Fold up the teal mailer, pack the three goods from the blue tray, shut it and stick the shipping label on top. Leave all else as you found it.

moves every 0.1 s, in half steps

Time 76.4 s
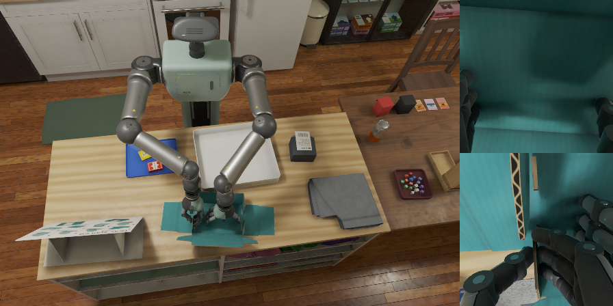C560 R475884382500592462600499499000t500491644i523504645m500507647r477507647e413793440 L508890385497600491600502496126t500576645i523425646m500426646r477426647e547790449

R497530517
Ri500499499m500490495r500489495
Rt500514493i500497499r500489496 Lt500475508
hold
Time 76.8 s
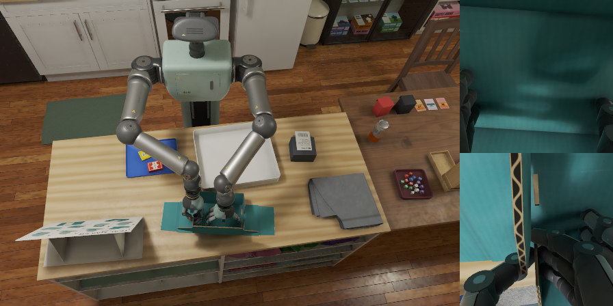C560 R475886384500592462600499499000t500492644i523501644m500507647r477507647e412794440 L508890385497600491600502496126t500576645i523425646m500426646r477426647e547790449

L507540507t500479506i500537507m500502500
L509516506t500490502i500515503m500505501r500504500
R498510501 L512482506t500494500i500509501m500506500r500505500
L515442507i500505500m500505500
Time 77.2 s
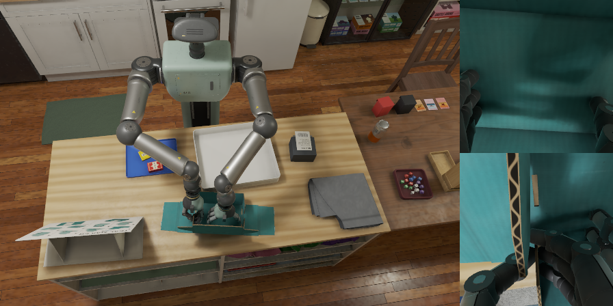C560 R475887384500593462600500499000t500492644i523499643m500508646r477507647e412794440 L510889385498600492600501496121t500569647i523433648m500431647r477430647e548788449

L519404509t500502499i500496499m500499500r500499500
Rm500487495r500492497 L537398518493512505500t500507499i500492499m500494500r500495500e560432529
L559416524488530511500m500494500
L577442526483546517500
